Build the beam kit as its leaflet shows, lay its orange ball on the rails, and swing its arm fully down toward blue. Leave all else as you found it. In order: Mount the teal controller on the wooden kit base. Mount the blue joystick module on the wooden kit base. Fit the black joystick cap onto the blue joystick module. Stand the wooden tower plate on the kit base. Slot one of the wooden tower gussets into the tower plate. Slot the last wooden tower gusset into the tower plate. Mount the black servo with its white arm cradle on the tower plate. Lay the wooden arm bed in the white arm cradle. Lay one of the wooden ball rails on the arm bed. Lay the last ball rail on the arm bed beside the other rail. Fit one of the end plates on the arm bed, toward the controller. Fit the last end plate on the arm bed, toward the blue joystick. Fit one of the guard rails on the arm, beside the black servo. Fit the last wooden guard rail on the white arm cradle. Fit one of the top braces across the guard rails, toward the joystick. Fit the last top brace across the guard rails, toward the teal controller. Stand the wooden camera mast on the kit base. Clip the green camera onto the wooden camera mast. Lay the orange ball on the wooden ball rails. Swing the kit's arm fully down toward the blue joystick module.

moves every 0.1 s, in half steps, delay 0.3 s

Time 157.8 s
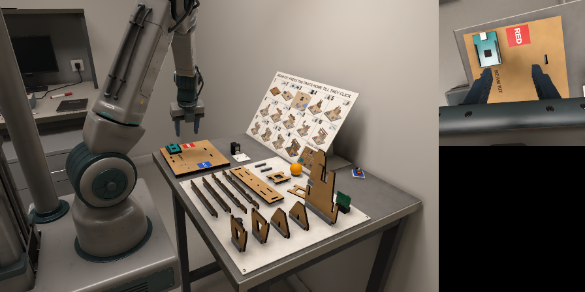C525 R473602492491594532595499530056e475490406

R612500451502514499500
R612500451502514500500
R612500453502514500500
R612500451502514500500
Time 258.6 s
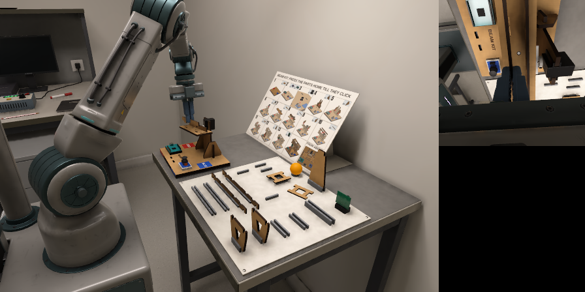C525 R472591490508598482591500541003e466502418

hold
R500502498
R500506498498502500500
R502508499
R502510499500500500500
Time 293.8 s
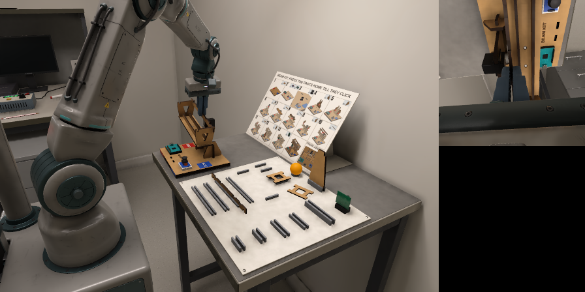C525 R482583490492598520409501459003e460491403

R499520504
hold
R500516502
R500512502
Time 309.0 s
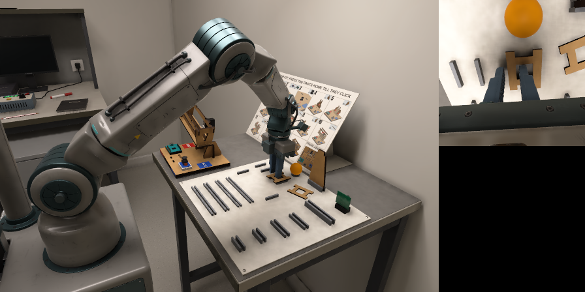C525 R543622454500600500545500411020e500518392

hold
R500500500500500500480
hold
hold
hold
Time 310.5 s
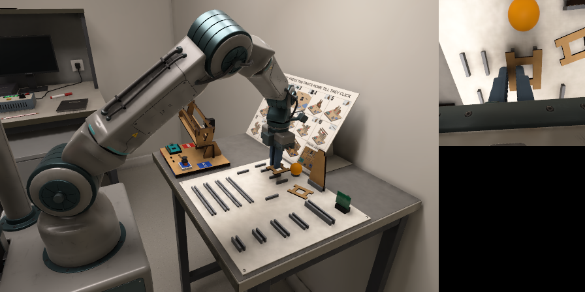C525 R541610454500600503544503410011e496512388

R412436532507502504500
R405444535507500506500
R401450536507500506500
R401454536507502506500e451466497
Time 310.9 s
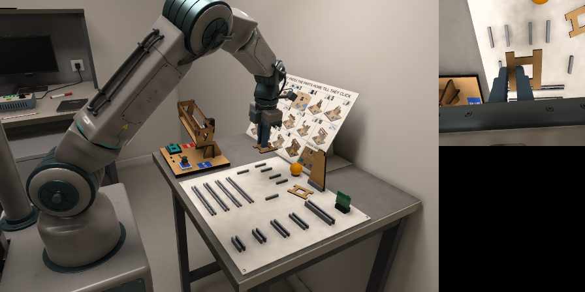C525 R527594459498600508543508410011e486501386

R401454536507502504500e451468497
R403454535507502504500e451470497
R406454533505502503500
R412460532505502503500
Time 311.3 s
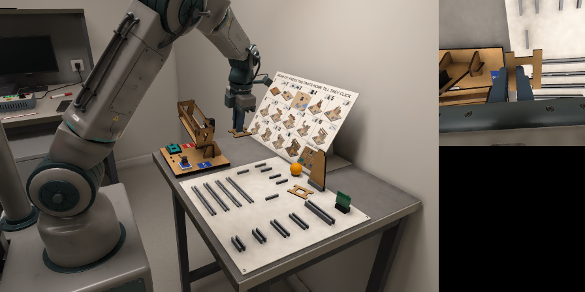C525 R507585467495599513542514410011e475494385

R423466529505500503500
R432474525505500503500
R448490520505500503500
R463512518503500503500
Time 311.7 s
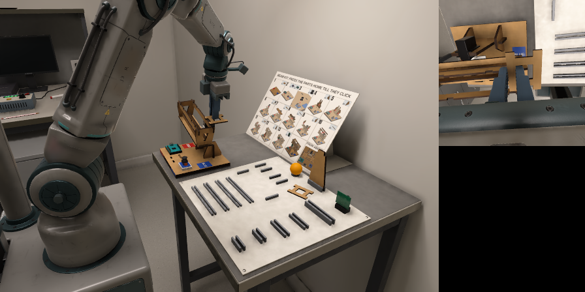C525 R489577473494598517541518410011e466488385

R480528514
R494528509
R499518504
R500508500
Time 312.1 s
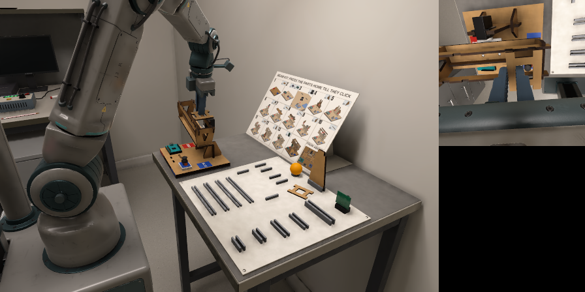C525 R481578477492598519540521411011e464488387

hold
hold
hold
R500504502
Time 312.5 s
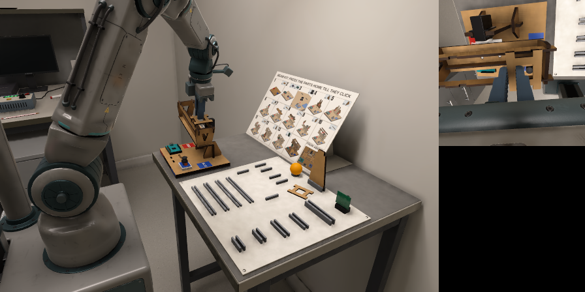C525 R481580477492598519540521411011e465489388

R500508502
R500510502
R500510502502500500500
R500510502
R500510502
hold
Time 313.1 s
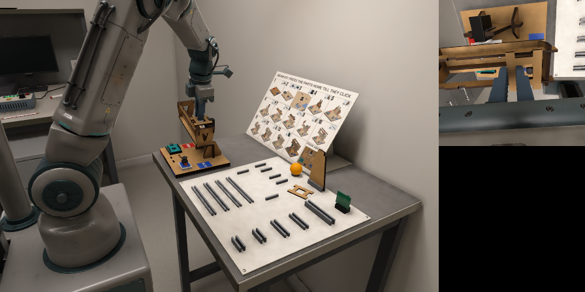C525 R481582478492598519540521411011e465489388

hold
R500500500
hold
hold
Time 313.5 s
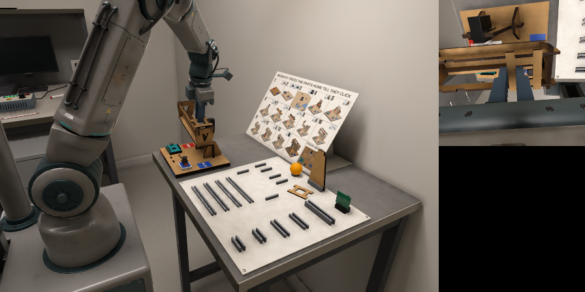C525 R481583478492598520540522411011e466489389

R500500500500500500515
hold
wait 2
R500496500
R500488498
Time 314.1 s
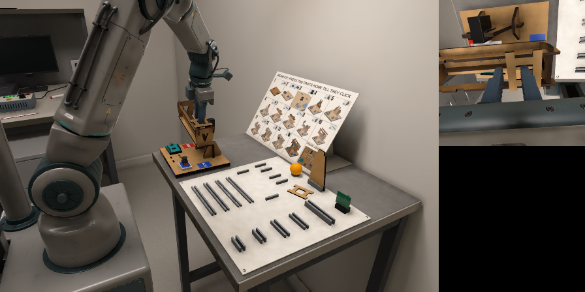C525 R481583478492598520540522411026e466489389

R505488489
R510498474
R513510472
R508512483
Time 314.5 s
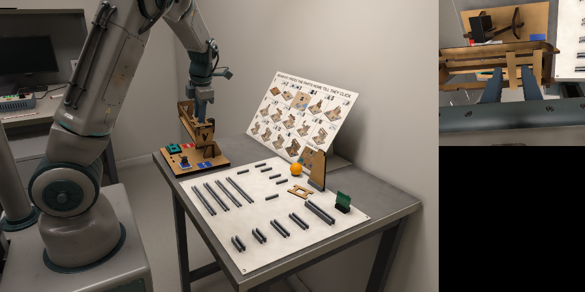C525 R481582478492598520540522411026e465489388

R500512498
R499512504
R499514504
R499518504e513508505
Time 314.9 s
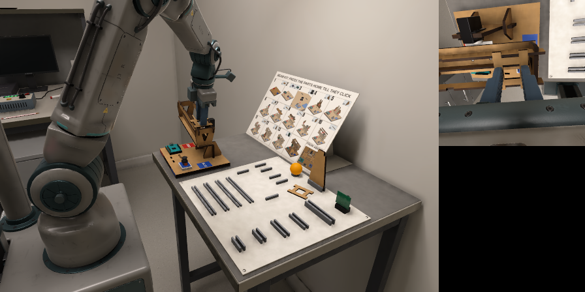C525 R483584474492598520540522411026e465488386

R499520504e513508505
R499518504e511506505
R499516504e507504506
R499512504e505504503
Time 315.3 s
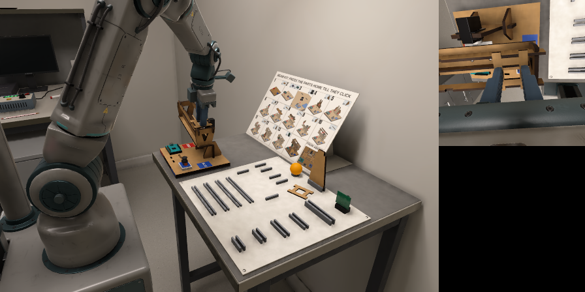C525 R482584474492598520540522411026e466489386

R500506502
R500502502
R500500500
hold
hold
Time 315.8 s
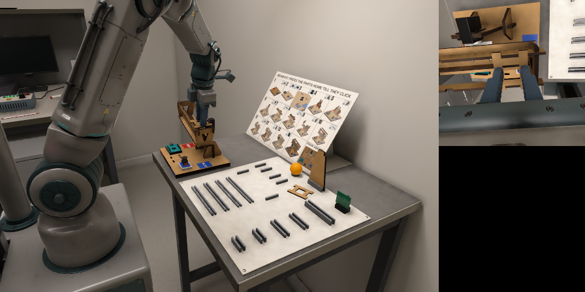C525 R482584474492598520540521411026e466489386

R500500502
R500500500
hold
R500500502
R500500502
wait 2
R501486496498504500494
R509470490498510501500
R528466476498520501500
R552480463497528503500
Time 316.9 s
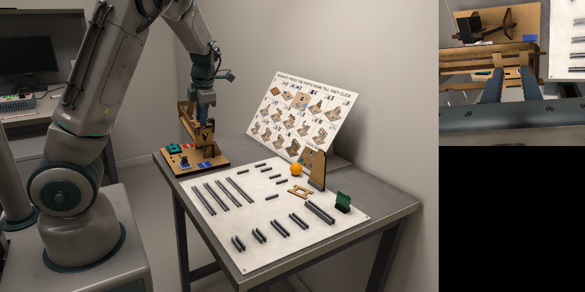C525 R482584474492598520540522411026e465488386

R575510452495534505500
R587538447493538504500
R591554446493542502500
R592554444493542502500e543520494
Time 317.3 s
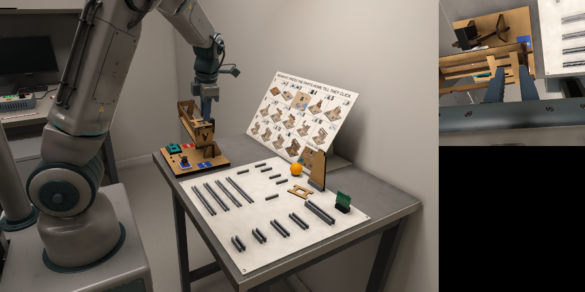C525 R489578469493598519526520406020e463487383

R592552444493542502500e547524495
R594554444493540502500
R591556446491540502500
R591554446492540500500
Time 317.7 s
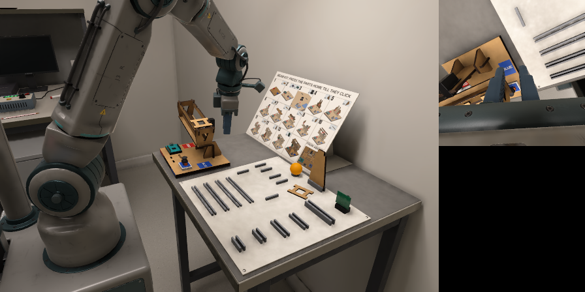C525 R507588458495599516498516401020e471491381

R591554446490542500500
R592552444490542500500
R589552445490540500500
R584550448492536498500
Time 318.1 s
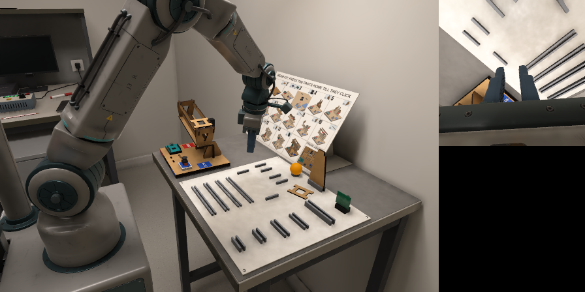C525 R526600447498599512470510405020e480497382

R575544454492532498500e543540502
R567538459492530498500
R556534464494526499500
R543530473494520499500
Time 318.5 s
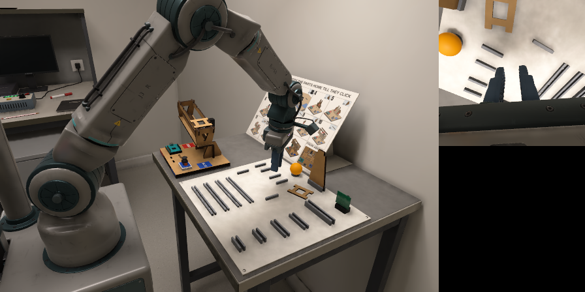C525 R544610436500600506445505416020e490505384

R527528484496514499500
R512526493496508499500
R502516499498504500500
hold
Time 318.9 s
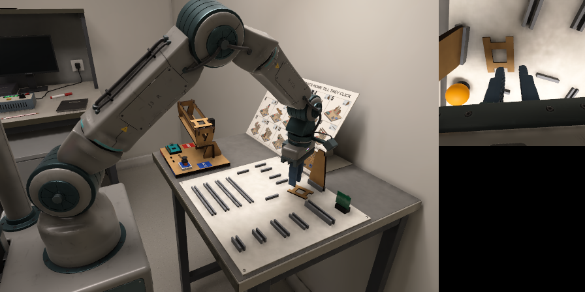C525 R554616429501600501432501427020e495511385

R500500500
hold
hold
R500508500
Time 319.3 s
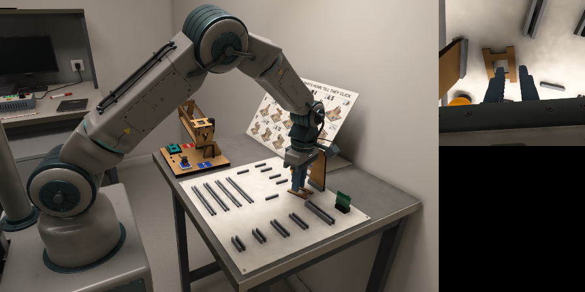C525 R555619429501600500430501428020e496512386

R500516498
R500522498
R500520500
R500518500
R500514500
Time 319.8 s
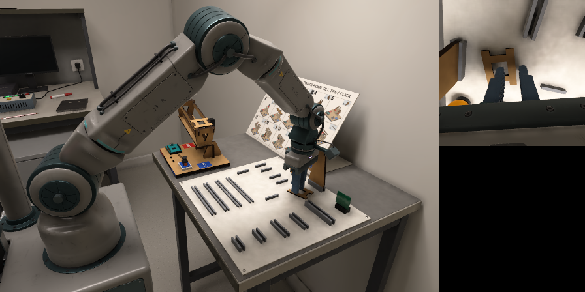C525 R555622429501600500430500428020e497513386

hold
hold
hold
R500500500500500500480
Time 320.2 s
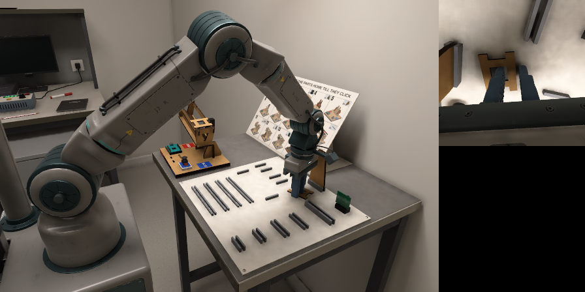C525 R555625429501600500430500428020e498514387

hold
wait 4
R500492500500498500500
R500476500500494500500
R495454505502490500500
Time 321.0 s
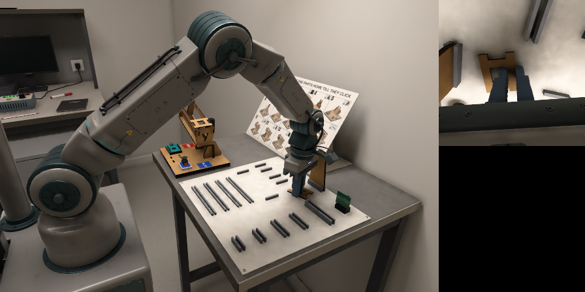C525 R555625429501600500430500428011e498514387

R485434511504484501500
R469422526504476501500
R449422539503472503500
R432430554505470503500e460460495
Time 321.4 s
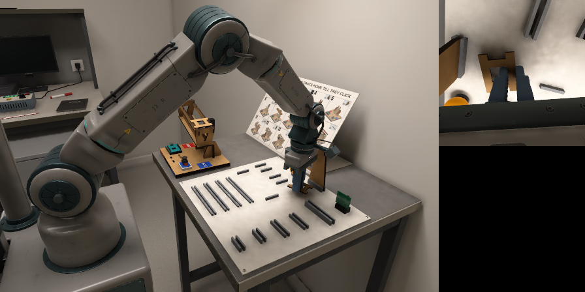C525 R554617430501600501435501424011e495510385

R419442563506468501500e460462497
R414450566506468501500
R413454570506468501500
R415454570506468501500
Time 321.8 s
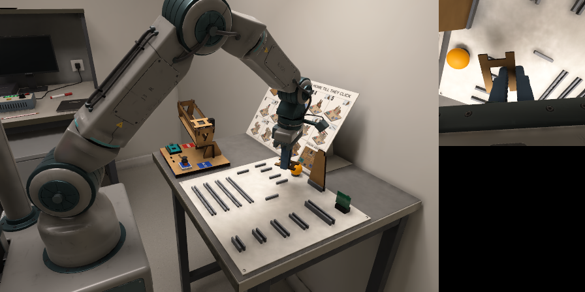C525 R542602439499600505452504412011e486502384

R414452568506468501500
R414452566506470501500
R414452568506470501500
R416452568506468499500
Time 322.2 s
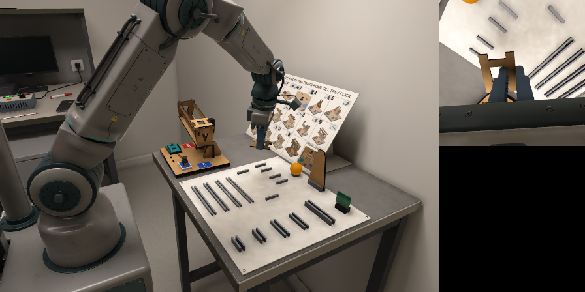C525 R524593453498600508473507404011e478496386

R416454568508468500500e475488510
R414454568508468500500e479490509
R414454568506470499500
R414452568507470498500
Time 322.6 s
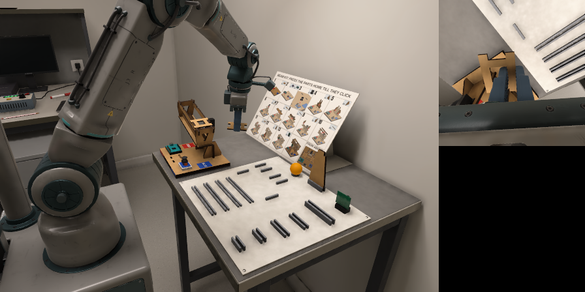C525 R507584467496599512495511401011e471492389

R416452568509470498500
R419454565508470500500
R425458562506472499500
R433474556505476497500
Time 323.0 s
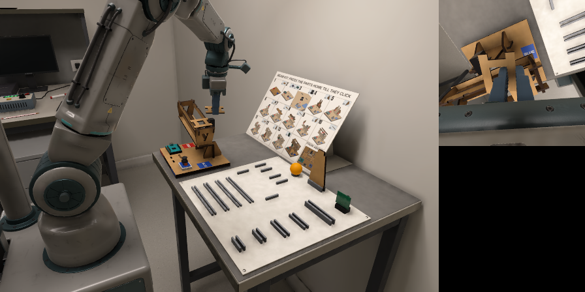C525 R490574481494599515516516403011e466490392

R441494548505478497500
R456516537506482499500
R475532527504484499500e518516519
R488536516502490499500
